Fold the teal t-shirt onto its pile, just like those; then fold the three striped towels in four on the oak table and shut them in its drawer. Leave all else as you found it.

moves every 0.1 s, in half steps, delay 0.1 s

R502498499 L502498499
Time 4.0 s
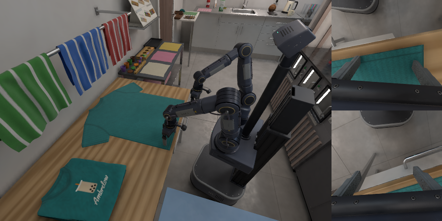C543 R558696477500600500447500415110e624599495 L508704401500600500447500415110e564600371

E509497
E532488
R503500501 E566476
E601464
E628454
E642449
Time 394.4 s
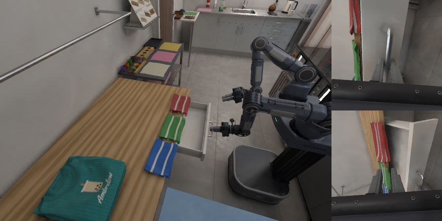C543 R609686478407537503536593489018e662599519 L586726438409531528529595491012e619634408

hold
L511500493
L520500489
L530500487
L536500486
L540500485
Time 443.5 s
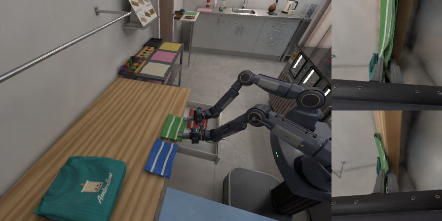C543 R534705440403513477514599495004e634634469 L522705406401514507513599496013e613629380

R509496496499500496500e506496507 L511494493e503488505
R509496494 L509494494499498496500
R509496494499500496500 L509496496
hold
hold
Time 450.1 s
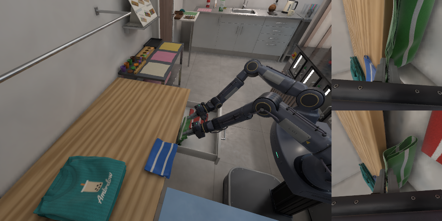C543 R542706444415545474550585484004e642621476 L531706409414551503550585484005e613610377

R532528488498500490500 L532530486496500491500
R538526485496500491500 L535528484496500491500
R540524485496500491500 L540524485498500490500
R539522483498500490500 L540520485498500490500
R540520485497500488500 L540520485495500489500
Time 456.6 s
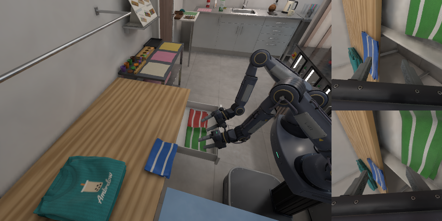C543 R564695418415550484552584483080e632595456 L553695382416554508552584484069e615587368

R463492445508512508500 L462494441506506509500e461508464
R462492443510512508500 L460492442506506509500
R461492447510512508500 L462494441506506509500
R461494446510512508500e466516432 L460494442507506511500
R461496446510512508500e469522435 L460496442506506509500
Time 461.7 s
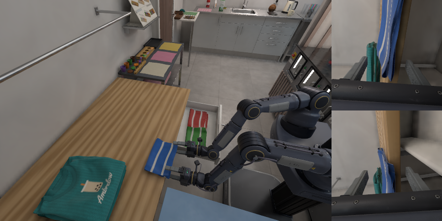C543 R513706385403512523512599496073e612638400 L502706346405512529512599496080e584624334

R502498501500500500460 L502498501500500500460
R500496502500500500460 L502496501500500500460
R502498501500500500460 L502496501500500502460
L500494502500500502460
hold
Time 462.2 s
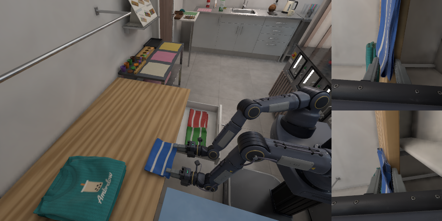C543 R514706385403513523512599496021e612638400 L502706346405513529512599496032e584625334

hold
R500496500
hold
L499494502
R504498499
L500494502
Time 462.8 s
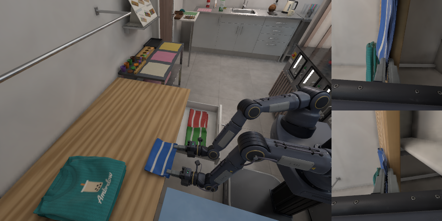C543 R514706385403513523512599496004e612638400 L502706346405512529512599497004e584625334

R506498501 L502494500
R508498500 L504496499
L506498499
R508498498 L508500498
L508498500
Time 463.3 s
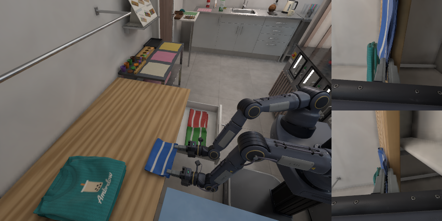C543 R514705385403512523512599496004e612637400 L503705346405512529511599497004e584624334

R506498499
hold
hold
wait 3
R506492499500500498500 L508494498500500498500
R512488497499500496500 L511488495499500496500
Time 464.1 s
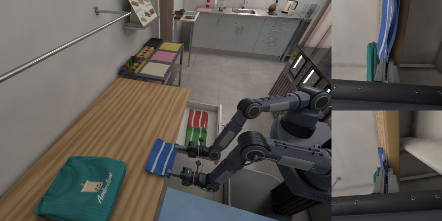C543 R515706385403513523512599496004e612637400 L503705346405512529512599497004e584624334

R513482495499500496500 L513482495497500495500
R516482496497500495500 L515482494497500495500
R517480494496500493500 L517480494496500493500
R519478494496500491500 L517478494498500492500
R519474494498500490500 L519474495498500490500e510458506
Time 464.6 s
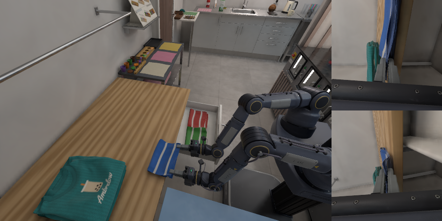C543 R519702383404518522517598495004e611629401 L507702344406518529517598495004e584617334

R522474497498500490500 L521474495496500491500
R524472497495500489500e502456518 L523470495495500489500
R524470497495500489500e503458520 L523468495495500489500
R522466497495500489500 L524466497495500489500
R524462497495500489500 L524462498495500489500
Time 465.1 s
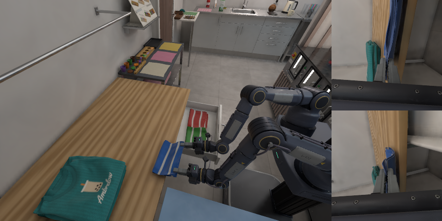C543 R524695382406528521527596492004e611618405 L512695343408528528527596492004e587605334

R526458498497500486500 L526458498495500487500
R529456499497500486500 L526456498495500487500
R527454502495500487500 L527456502497500486500
R526458504495500487500 L526458506497500486500e533444501
R524464513495500489500 L526464513495500489500
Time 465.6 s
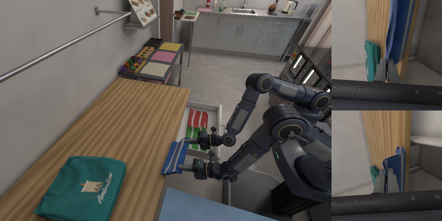C543 R530684382410539520537592489004e614603409 L518685343412539527537592489004e594589333

R523470521498500490500 L523468521496500491500
R522476534498500492500e516466535 L522474532496500493500
R525478544498500492500e518468541 L525478544498500492500
R526482551497502495500e519472545 L526482551499500494500
R529486553497502495500e520474543 L529486553499500494500
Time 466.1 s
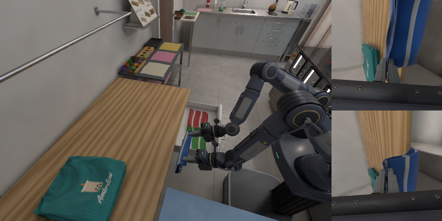C543 R535678389413546519544589487004e619592417 L524678351415546526544589487004e602578336

R527494553499500496500e518480541 L527492553
R525498554e517484539 L525496554
R523500554500500498500e515490540 L523500554498500499500
R522498552 L522500552
R521498555 L523498554
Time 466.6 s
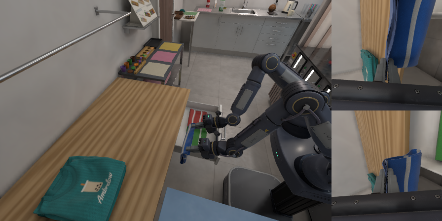C543 R541677402415548519546587486004e623587427 L529677363416549526546587486004e608576346

R521500555 L521498555
R520500553500500498500 L519498553
R519498553 L519500553500500498500e528508541
R516500552 L519500553e528508543
R516500552 L516498552e528510541
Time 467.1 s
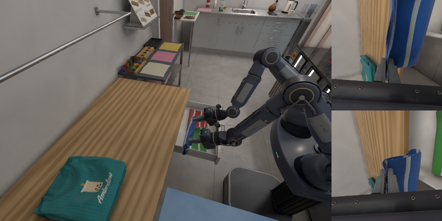C543 R545677417415549519547587485004e628584436 L533677379417549525547587485004e614577357

R515500548 L515498548e525510535
R515500548500500498500 L515500546e526512533
R515500548 L515502546500500498500e526514533
R515504546 L512504544e524516533
R513508546500500498500 L513508546e523520536
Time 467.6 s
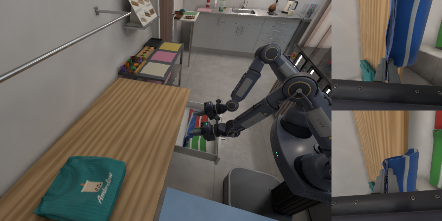C543 R548677430415550519548586485004e633583445 L536678391417550525548586485004e621579366

R510514545 L512514544500500498500e520524534
R507518539 L509518539e518528533
R505520532500500498500 L506518534
R503520522 L503518522500500498500
R502520516 L502520516
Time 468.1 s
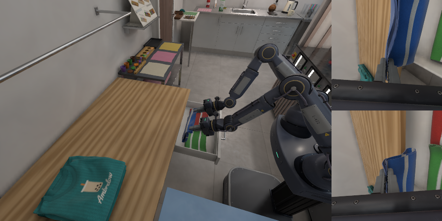C543 R550682440416551518549586485004e635586452 L538682402418551525549586485004e626585375

R498520511500500498500 L498522511
R498524509 L497526507500500498500
R497524507e493526512 L497524505
R499522504 L499522504
R499520502500500498500 L499520504
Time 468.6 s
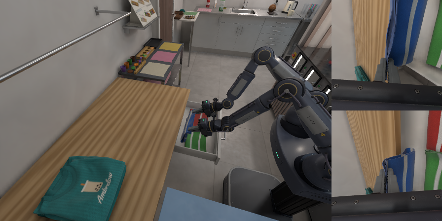C543 R549688443417552518550585485004e634591455 L537688404418552525550585485004e625590378

R498518500 L498518500500500498500
hold
hold
hold
hold
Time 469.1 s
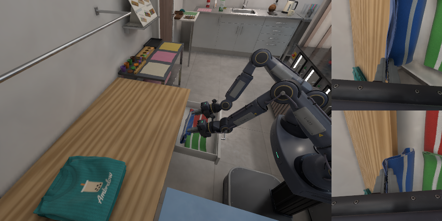C543 R548691444417553518551585484004e633594456 L537691405419553525551585485004e624593379

hold
hold
hold
R501498496 L499498496
hold
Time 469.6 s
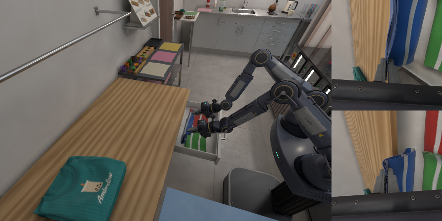C543 R548691444417553518551585484004e633594456 L537691405419553525551585485004e624593379

hold
hold
hold
hold
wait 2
R505502497 L507504496
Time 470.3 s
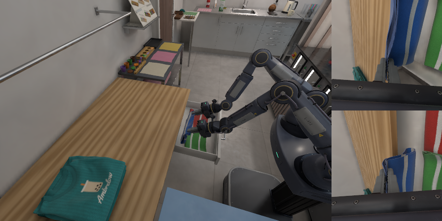C543 R548691443417553518551585484004e632594455 L536691405419553525551585485004e624593378

R509508494 L511508493
R513512493500500498500 L513514493
R515514492 L515516492500500498500
R517518494500500498500 L517518492
R519522494500500498500 L517520492499500496500
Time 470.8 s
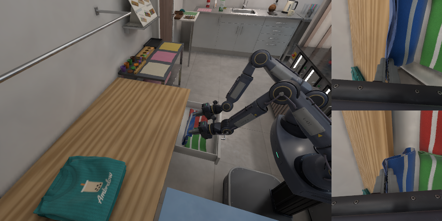C543 R551694443417554518551584484004e632595456 L539694404419554525551584484004e624594379

R517524494499500496500 L517524492499500494500
R517526492498500492500 L517528494499500494500
R517528492498500492500e495516503 L517530494498500492500e499516506
R517530492496500491500 L517530492496500493500
R519532494496500491500 L519530492496500491500
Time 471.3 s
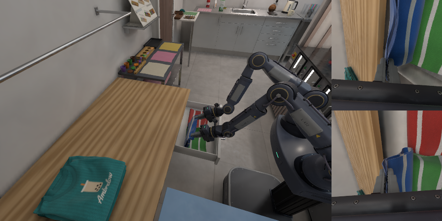C543 R555701441420558517555582483004e631598456 L543701403422558524555582483004e623597380

R521530493498500490500 L522530491497500488500
R526530490497500488500 L526528490497500488500
R528526487495500489500 L526526488495500489500
R530524487495500489500 L530526489495500489500
R530524489497500488500 L530524489497500488500
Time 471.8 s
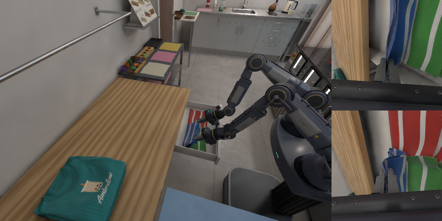C543 R560708440425564515562576481004e630601456 L548708401427565522562576481004e622599380

R528520489497500486500 L528520487497500488500
R528516489495500487500e500498498 L526516488495500489500
R526510490495500489500e502498501 L526512490495500489500
R526510490498500490500 L526510490495500489500
R524510490498500490500 L524508490497500488500
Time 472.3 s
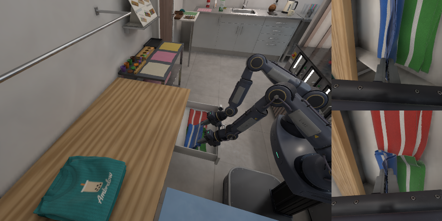C543 R568714438433573513570568478004e629600456 L556714399434573520570568478004e622598380

R521508491498500490500 L522508491498500490500
R519504492498500492500 L519506492498500492500
R517502492499500494500 L517504492499500494500
hold
hold
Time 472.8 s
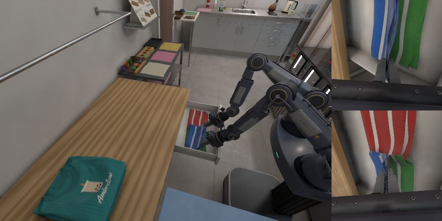C543 R572716436438577512574563477004e629599454 L561716397440578519574563477004e622596379

hold
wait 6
R501500498500500500513 L501498498500500500513
hold
hold
hold
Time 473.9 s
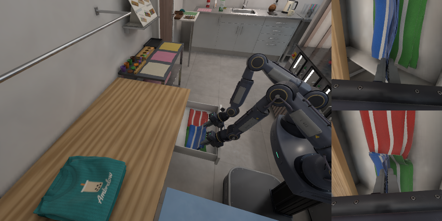C543 R572716436438577512574563477004e629599454 L561716397440578519574563477004e622596379

hold
hold
hold
hold
hold
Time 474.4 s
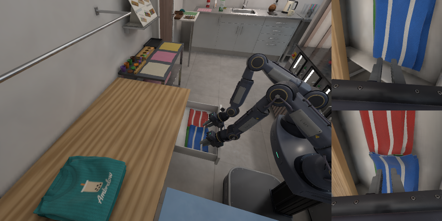C543 R572716436438577512574563477017e629599454 L561716397440578518574563477017e622596379

hold
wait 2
R503496497 L504498499
R507490496 L507492496500500502500
R511486495501500504500 L511486495501500504500
R515482494 L515482492501500504500
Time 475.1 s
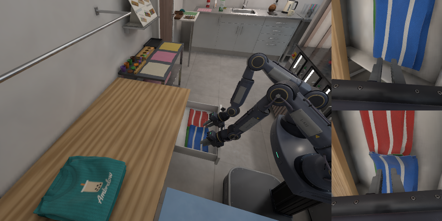C543 R573715436438577512574563477017e629598454 L561715397439577519574564477017e622596379

R517478494501500506500 L517480492501500506500
R517472492504500507500 L517474494504500507500e517486502
R517472492504500507500 L517470494504500507500
R517468492504500509500 L517468492502500510500
R515466494502500510500e515488511 L515466492502500510500
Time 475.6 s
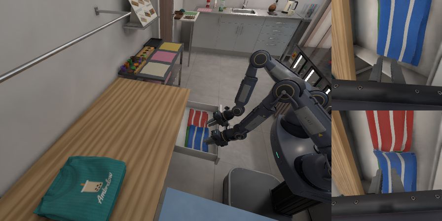C543 R577709434433573514570568479017e632595455 L565709396435573520570568479017e626592379

R513464495502500508500e516484509 L511464495502500508500
R509464496501500506500e515478503 L509464496503500505500
R509466494e514476497 L509466494
R507468496501500504500e514476497 L507468496500500502500
R505470497e514478497 L505472497500500502500
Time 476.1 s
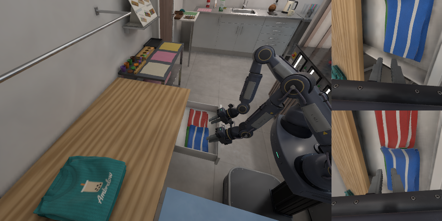C543 R580700434429569514566572479017e636590457 L568700395431569521566572480017e631585378

R503474497502500501500e511480495 L503474497501500504500
R501478496 L503478497
R501486498500500502500 L501486498
hold
R502496500 L501498498
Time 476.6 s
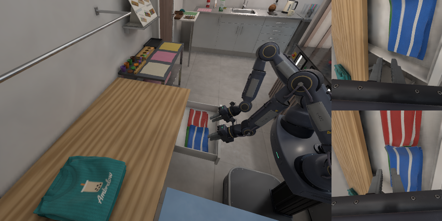C543 R580695433428568515565573480017e638585456 L569695395430568522565573480017e635581377

hold
hold
R511498502502500500483 L500496492
R520496508 L498494484
R532496513 L497492478
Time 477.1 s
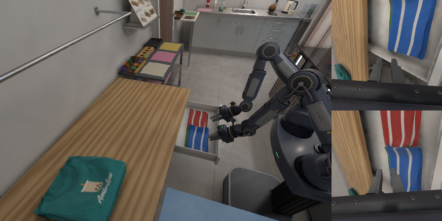C543 R582695434428568515565573480017e639585456 L568695394430568521565573480017e635581377

R536496514500502500500 L497492476
R541496517 L496492472500500502500
R543496519502502500500 L497492468
R546498520 L496490466
R548498520502502500500 L494488464502500501500
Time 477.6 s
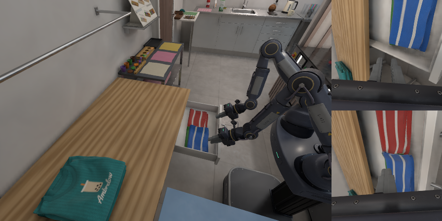C543 R591694439429568516565573480000e644583460 L567693388429568521564574480017e631578372

R553498523502502500500 L495488460
R554498522502502500500e529502528 L495488460500500502500e480490478
R559502525502502501500e530510534 L492488459e483490479
R562508527502502501500e529518536 L492488457500500502500e480490474
R561518525502502501500e523530538 L494488456e479490470
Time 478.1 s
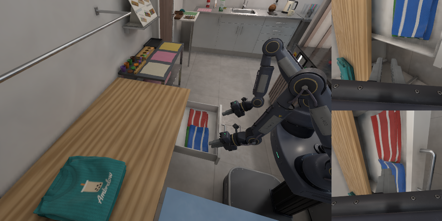C543 R605695446429568519565574480000e650584467 L566690378429567522564575480017e625575366

R563524524504502501500e522540540 L493488454
R556530522505502503500e515550540 L494488456500500502500
R548534520503502503500 L492488457
R536538514503502503500 L494488458500500502500
R527542512503502503500 L493486461
